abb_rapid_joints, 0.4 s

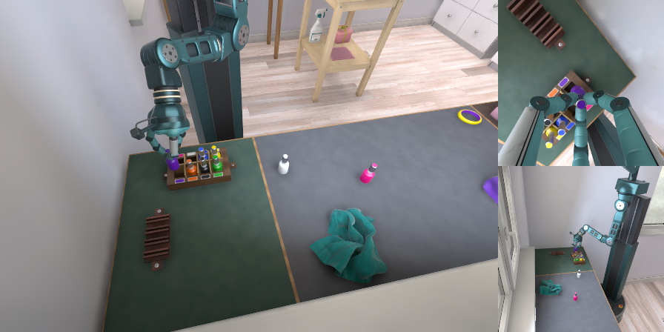R joints 71 -2 109 26 -75 115, 223 -346 130, -8 -27 -96, -98 19 3, 10, tips 0 -14 151, 12 7 151, -11 6 151. Torso joints 798. Base. Camera 689 -418 622, -47 36 -80, 61 79 -1
MoveAbsJ [71.0,-1.7,108.8,26.2,-75.3,114.6], vmax, fine, tool0;
g_MoveTo 10.3;
Set_thumb [0.0,-14.2,151.3];
Set_index [11.6,6.7,150.6];
Set_middle [-11.1,6.4,151.4];
Set_torso [797.9];
Set_base [0.0,0.0,0.0];

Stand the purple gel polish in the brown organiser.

MoveAbsJ [70.2,-1.7,108.3,26.9,-75.2,115.0], vmax, fine, tool0;
g_MoveTo 17.1;
Set_thumb [0.0,10.4,135.5];
Set_index [-15.4,-10.3,129.6];
Set_middle [17.9,-11.6,127.4];
